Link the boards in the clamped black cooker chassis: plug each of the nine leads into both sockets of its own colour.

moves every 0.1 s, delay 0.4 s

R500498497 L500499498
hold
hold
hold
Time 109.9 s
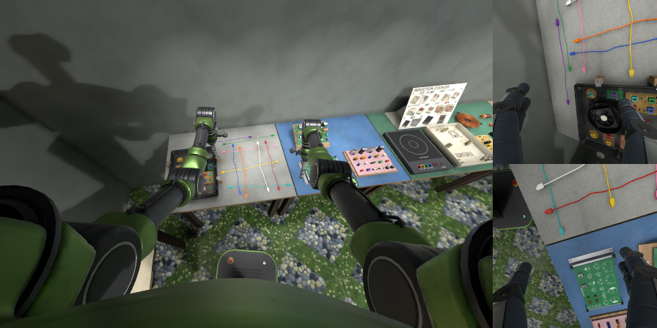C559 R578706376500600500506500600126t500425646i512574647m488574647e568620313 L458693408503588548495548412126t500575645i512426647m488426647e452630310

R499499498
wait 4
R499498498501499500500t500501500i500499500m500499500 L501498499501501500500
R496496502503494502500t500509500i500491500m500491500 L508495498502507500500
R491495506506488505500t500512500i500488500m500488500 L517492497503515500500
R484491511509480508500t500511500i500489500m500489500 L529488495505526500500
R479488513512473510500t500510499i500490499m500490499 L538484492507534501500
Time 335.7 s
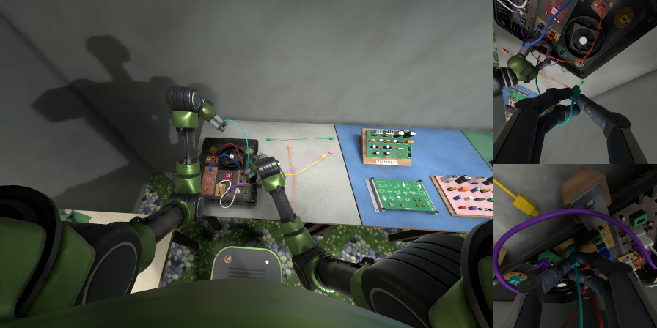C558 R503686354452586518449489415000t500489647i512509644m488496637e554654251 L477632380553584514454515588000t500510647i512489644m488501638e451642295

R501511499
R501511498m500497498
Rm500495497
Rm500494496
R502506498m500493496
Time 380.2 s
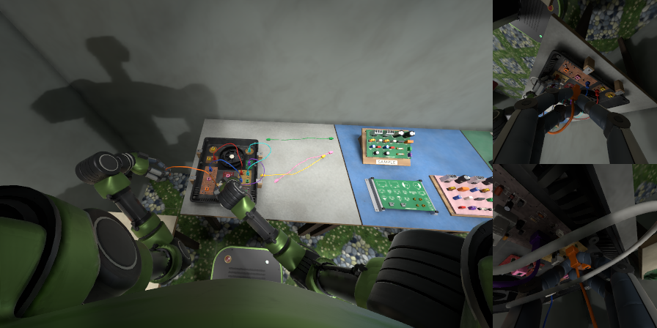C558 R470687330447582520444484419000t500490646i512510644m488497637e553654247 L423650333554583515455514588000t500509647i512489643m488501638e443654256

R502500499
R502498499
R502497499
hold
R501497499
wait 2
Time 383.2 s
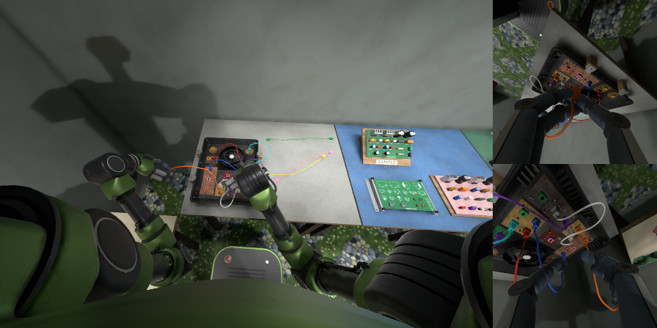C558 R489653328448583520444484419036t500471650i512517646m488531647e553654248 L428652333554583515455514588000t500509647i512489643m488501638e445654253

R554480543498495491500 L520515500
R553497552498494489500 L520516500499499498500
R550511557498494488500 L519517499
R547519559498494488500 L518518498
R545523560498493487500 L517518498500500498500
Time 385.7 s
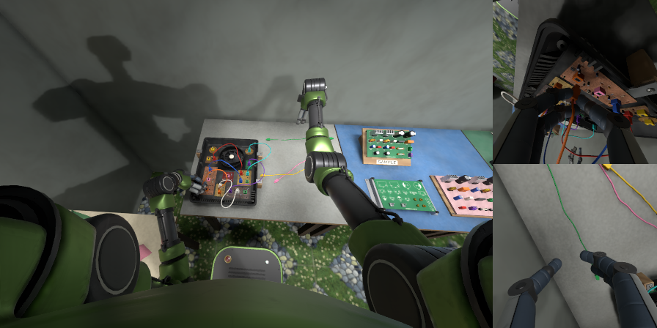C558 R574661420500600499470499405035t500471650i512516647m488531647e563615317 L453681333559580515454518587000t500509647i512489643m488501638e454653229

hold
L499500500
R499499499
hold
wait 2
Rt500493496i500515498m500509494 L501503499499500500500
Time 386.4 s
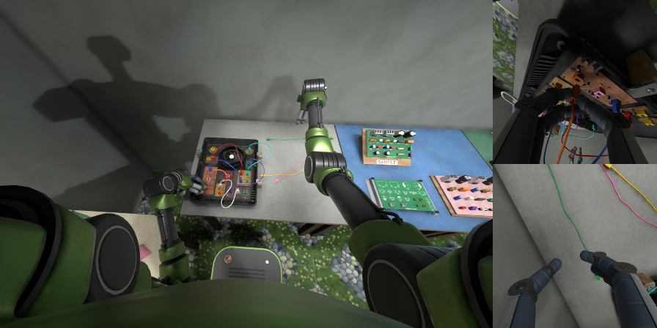C558 R574661420500600500470500405035t500471650i512516647m488531647e563615317 L453681333559579515454518587000t500509647i512489643m488501638e454653229

Rt500494485i500516484m500501484 L503507499
Rt500497480 L504508499499502500500
Ri500506487m500494489 L504507499499504500500
Rt500505491i500496495m500491496 L503505499500506500500
Rt500509497m500490499 L502504499500508500500
Rt500510499i500495500m500495500 L501503500500509500500
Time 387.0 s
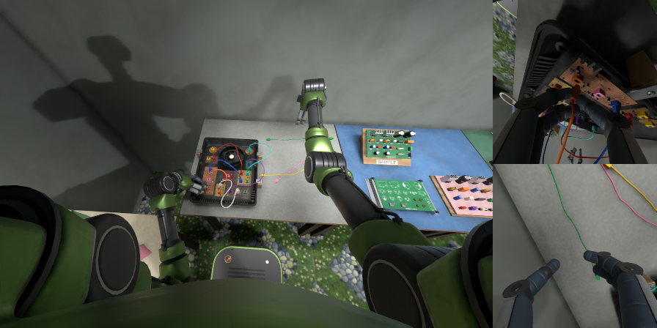C558 R573661420500600500470500405044t500467646i512524643m488534641e563615318 L453682333559580514454519587000t500509647i512489643m488501638e454653229

Rt500505500i500495500m500495500 L500503500500508500500
Rt500505500i500495500m500497500 L499503499500499500500
Rt500502499i500498499m500498499 L499503498500489500500
Rt500509496i500494498m500494498 L500503497500481500500
Rt500503498i500498499m500498499 L500504497500481500500
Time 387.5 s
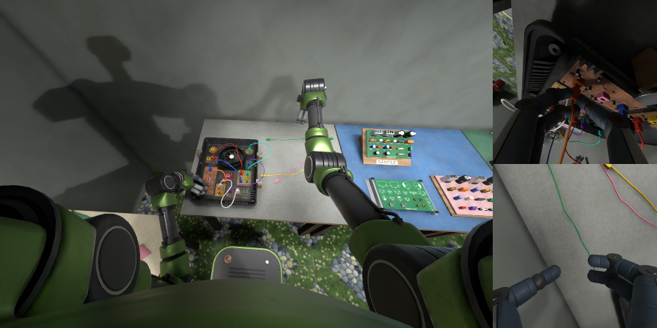C558 R573661420500600500470500405035t500473630i512525630m488524631e563615318 L454684333560580509460520590000t500509647i512489643m488501638e453653231

Rt500507497i500495498m500495498 L500505498500492500500
Rt500497502i500501501m500502501 L500506499500506500500
L500508500500510500500
Ri500502502 L500510499
Rm500501501 L501511499499502500500
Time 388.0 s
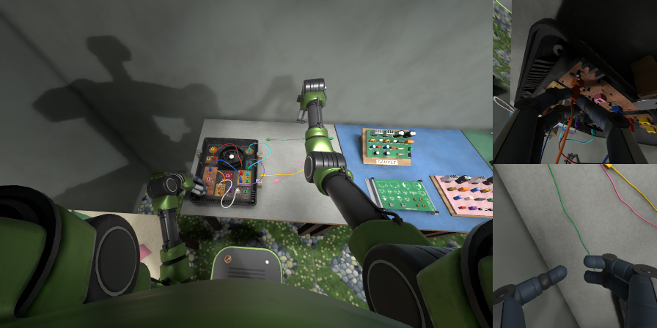C558 R573661420500600500470500405019t500482627i512519629m488518629e563615318 L454685333558580516450520584000t500509646i512489643m488501638e454652227

L501512498499499500500
L501514498
L501513498
hold
L501509498
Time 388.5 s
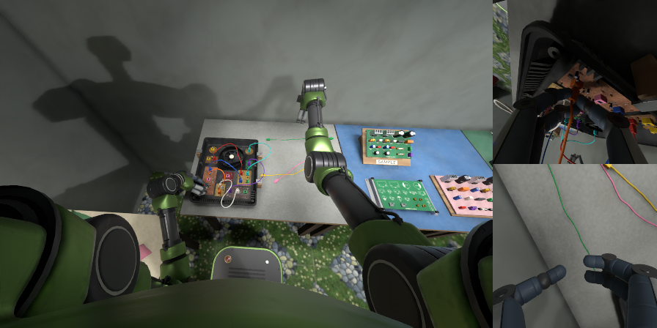C558 R573661421500600500470500405022t500480629i512519630m488519630e563615318 L454686333559579513455519587000t500508646i512488643m488501638e454653229

L501505498m500506497
L501501498
L501500498
Lm500505497
hold
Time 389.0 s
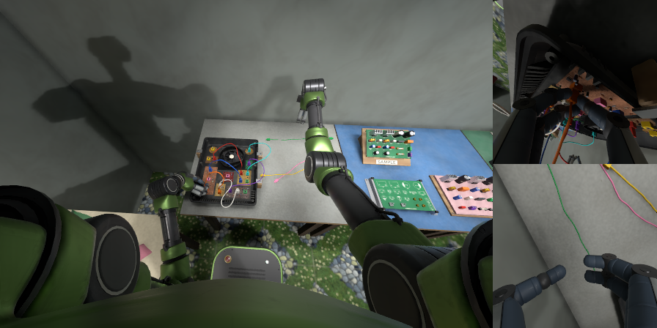C558 R573661421500600500470500405023t500480629i512520631m488519631e563615318 L454687334559579514454519587000t500508646i512488643m488501638e454653229

Lm500504498
hold
hold
hold
L501500498
L501498498
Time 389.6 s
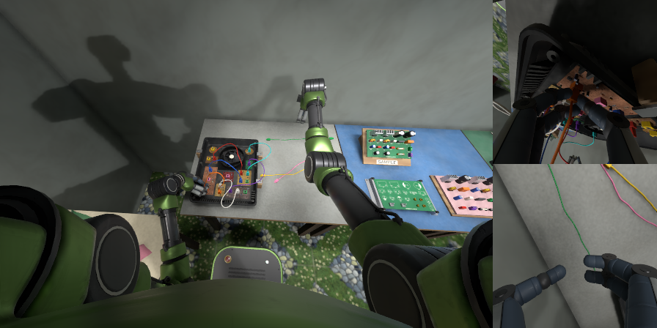C558 R573661420500600500470500405023t500480629i512520631m488519631e563615318 L454687333559579513454520587000t500508646i512488643m488501638e454653229

L501497498
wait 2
Lt500497497i500504497m500490507
Lt500516499i500488499m500480508
Lt500513497i500490498m500480507
L500498499t500512496i500490497m500483503
R500500499 Lt500507499i500496501m500483501
Lt500501501i500502504m500486500
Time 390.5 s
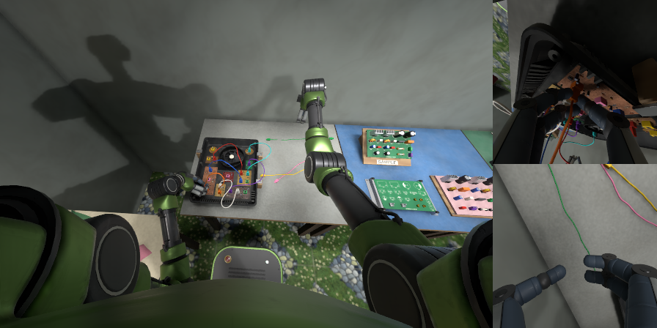C559 R573661420500600500470500405023t500480629i512520631m488519631e563615317 L454687332559580513454520587000t500509647i512489643m488501639e454653228

Lt500498502i500507503m500490500
Li500506503
Li500503503
hold
hold
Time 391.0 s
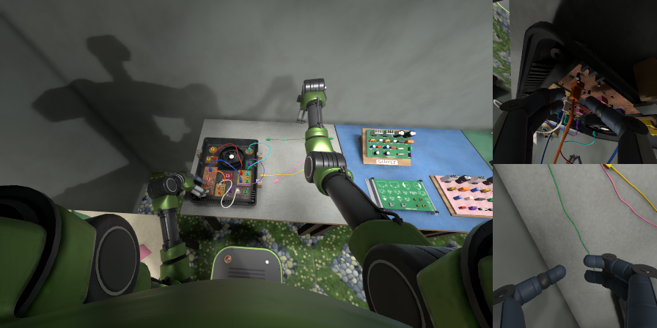C558 R573662420500600500470500405023t500480629i512520631m488519631e563615318 L454686333559579513454520587031t500524644i512478642m488474646e454653228

hold
L493487501
L486471504
L485450512
L489436520
L495427525500498498500
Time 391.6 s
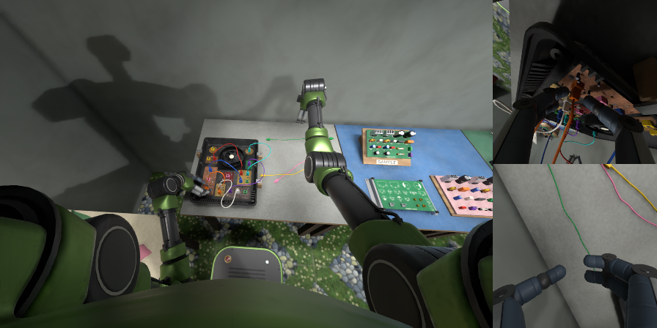C558 R573661420500600500470500405023t500480629i512520631m488519631e563615318 L454686333559579513454520587028t500521645i512483647m488469646e454653228

L499423527501497495500
L501422526501494490500
L501421526502492485500
L500422525502490481500
L500423525502489480500
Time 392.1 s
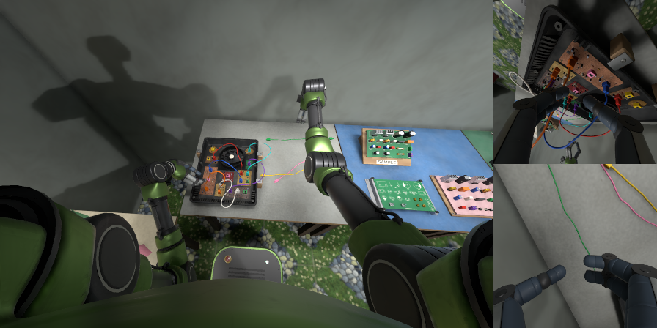C558 R573661420500600500470500405023t500480629i512520631m488519631e563615318 L450666339560579514454520586028t500521645i512483647m488469646e450654241

L501428523502490481500
L501436520502492484500
L501449515501494489500
L501462511501496493500
L501477506501498496500
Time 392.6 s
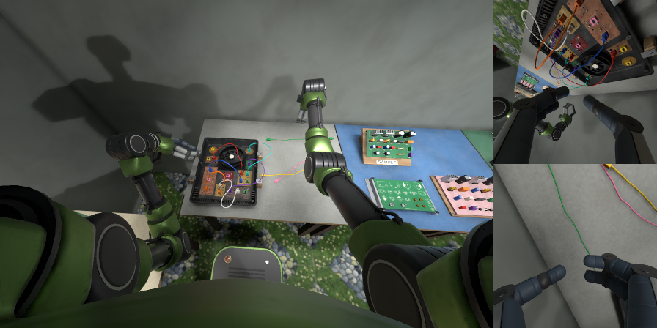C558 R573661420500600500470500405023t500480629i512520631m488519631e563615317 L450633350572565524448528581028t500521645i512483647m488469646e441653266

hold
hold
hold
hold
hold
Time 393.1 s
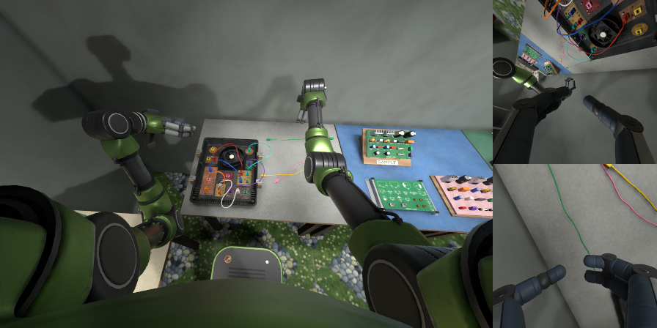C559 R573661420500600500470500405023t500480629i512520631m488519631e563615317 L451612357579552531446535577028t500521645i512483647m488469646e434648280

B500493500
B500480500
B500466500
B500455500
B500446500
B499441500
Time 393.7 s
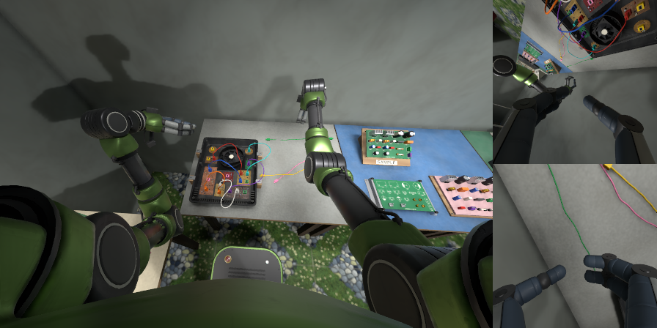C559 R574661420500600500470500405023t500480629i512520631m488519631e564615317 L451612357580551532447536577028t500521645i512483647m488469646e435647281

B499440499
B500442499
B500447500
B500456500
B500468500
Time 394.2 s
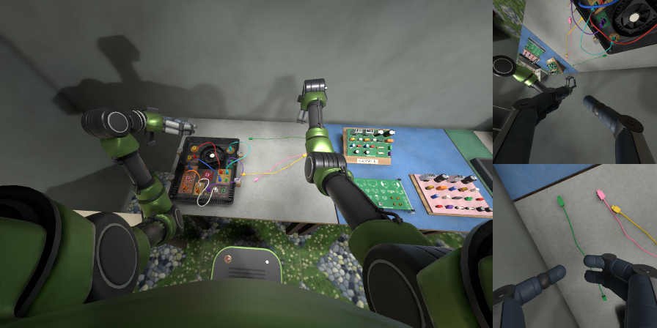C559 R574662420500600500470500405023t500480629i512520631m488519631e563615317 L451611357580552532447535577028t500521645i512483647m488469646e434647281

B500481500
hold
hold
hold
hold
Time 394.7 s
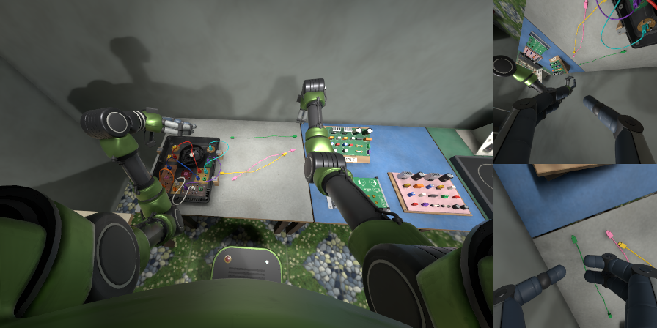C558 R572662420499600500470500405023t500480629i512520631m488519631e560615317 L450611357579552532446535577028t500521645i512483647m488469646e431647281

hold
L504498499
hold
hold
hold
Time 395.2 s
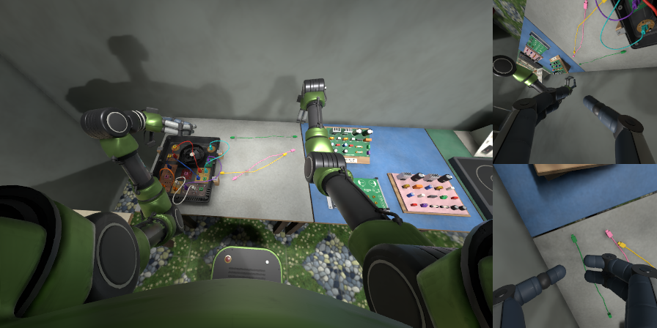C559 R574661420500600500470500405023t500480629i512520631m488519631e564615317 L451612357580551532447535577028t500521645i512483647m488469646e435647281

R499500499 L499500499
R500505499e500503502 L500505499e500505501
R501512499e500511502 L501512499e500513501
R501521498e500519501 L501522499e501522500
R501529499e500524501 L501529499e502527497
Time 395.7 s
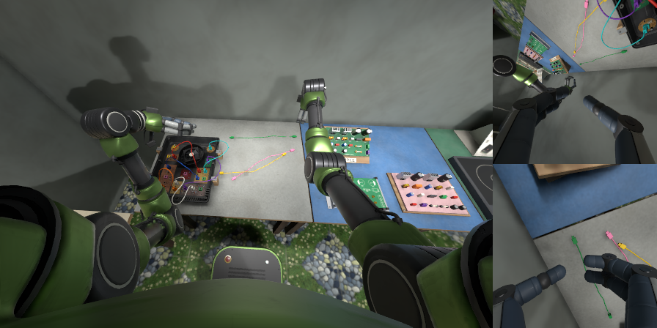C559 R573661420500600500470500405023t500480629i512520631m488519631e563615317 L451611358580552532447535577028t500521645i512483647m488469646e434647281

R500532499e500525501 L500532499e502529496
R500529499e500525501 L500529498e501528498
R500526499e500525501 L500527498e500527500
R500525498e500525501 L500525498e500526501
R500525498e500524501 L500525499e500526501
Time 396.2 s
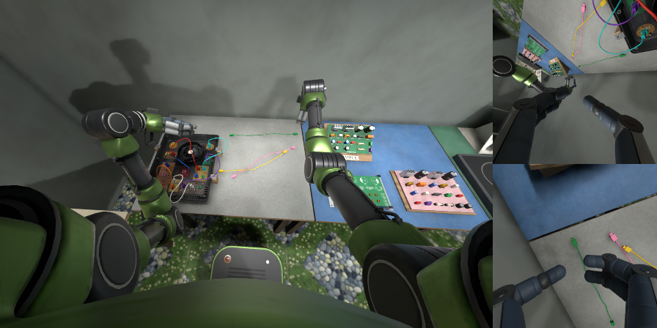C559 R573663420500600500470500405023t500480629i512520631m488519631e563614317 L451613358580552532447535577028t500521645i512483647m488469646e435646280

R500524499e500523502 L501524499e500525502
R500521499e500523502 L501522499e499524504
R501515499e500519502 L501515499e498520507
hold
hold
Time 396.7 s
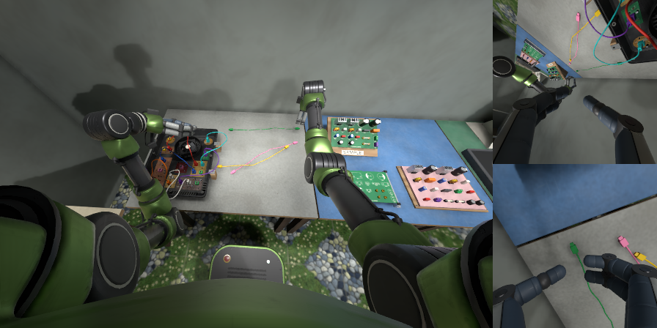C559 R573663420500600500470500405023t500480629i512520631m488519631e563616317 L451613358580552532447535577028t500521645i512483647m488469646e435648280

hold
R500499498
L500500499
hold
R500501499 L500500499
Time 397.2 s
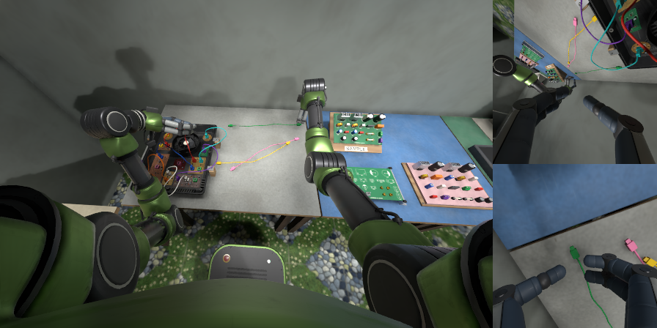C559 R574661420500600500470500405023t500480629i512520631m488519631e563615317 L451611358580552532447535577028t500521645i512483647m488469646e434647281

R500507499500501500500
R500515499
R500524499500503500500
R500529499501504500500
R500527498
R500522498500502500500
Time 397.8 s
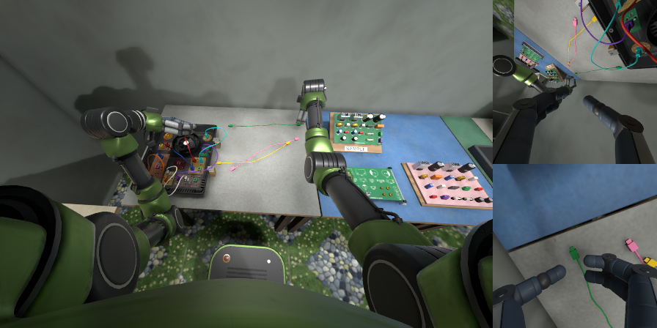C559 R574663420500600500469500405023t500480629i512520631m488519631e563615317 L451611358580552532447535577028t500521645i512483647m488469646e434647281

R500513498500501500500
hold
hold
Rt500499501
hold
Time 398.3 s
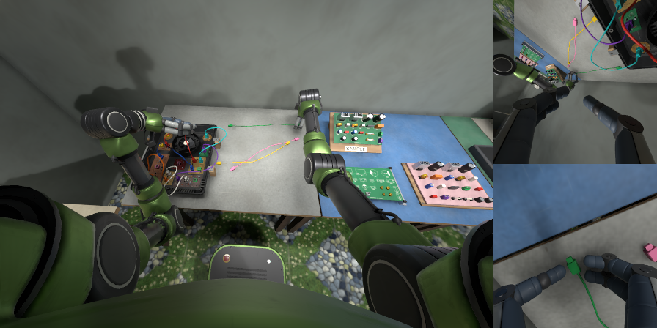C559 R573673420500600500466500406023t500480629i512520631m488519631e563616317 L451611358580552532447535577028t500521645i512483647m488469646e434647281

hold
Rt500504501i500495500m500495500
hold
Ri500495500m500495500
R500502498t500505500i500495500m500495500
Rt500505500i500495500m500495500
Ri500495500m500495500
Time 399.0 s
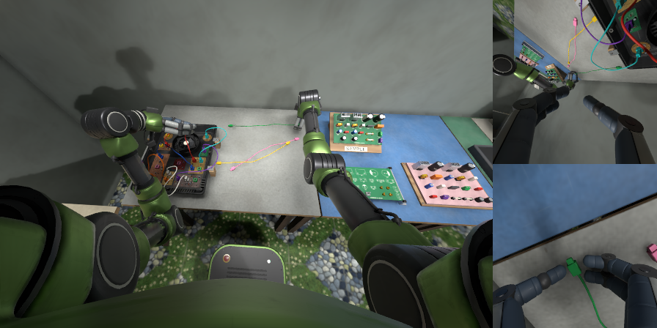C558 R573674420500600500465500406020t500481629i512518631m488518631e563616317 L451611358580552532447535577028t500521645i512483647m488469646e434647281

Rt500499501i500495500m500500499
Rt500501500i500499499m500499499
Rt500503498i500498498m500497498
Rt500506497i500496497m500495498
Rt500508496i500495497m500494497
